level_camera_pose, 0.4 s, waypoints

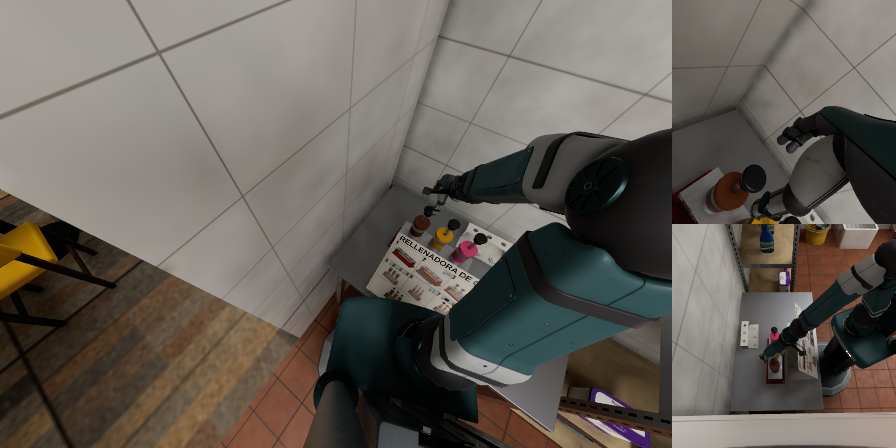R 328 587 433, -2 100 1, 35 -1 94, 71, tips 15 3 125, 26 90 127, 7 89 126. Base. Camera 930, 0 86 51, 100 0 0
R582647358498600501535499594071t500500500i500500500m500500500 B500500500

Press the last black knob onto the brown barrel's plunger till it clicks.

R577639344498600501535500594081t500495499i499504499m499506499
